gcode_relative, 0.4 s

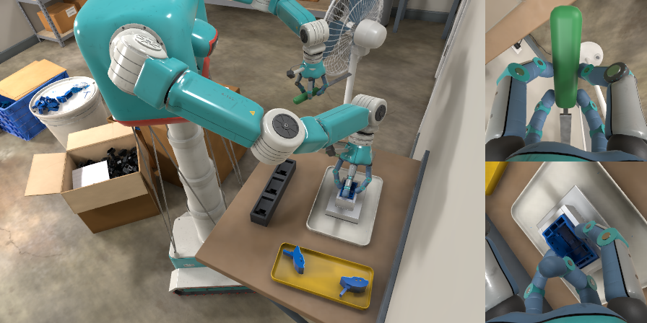R 498 -299 83, -19 -42 -89, 37 81 -46, 72, tips 0 -102 102, 22 0 126, 0 -17 79, -23 0 126. L 450 94 123, 0 0 -100, -96 26 0, 33, tips 0 23 122, 24 0 122, 0 -24 122, -23 0 122. Base. Camera 278 -872 813, -7 69 -72, 99 0 -10

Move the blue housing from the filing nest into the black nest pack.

T1 G91 G1 X-0.2 Y-0.3 Z8.0 A0.0 B0.0 C0.0 S71.7
T2 G91 G1 X0.0 Y0.0 Z0.0 A0.0 B0.0 C0.0 S18.2
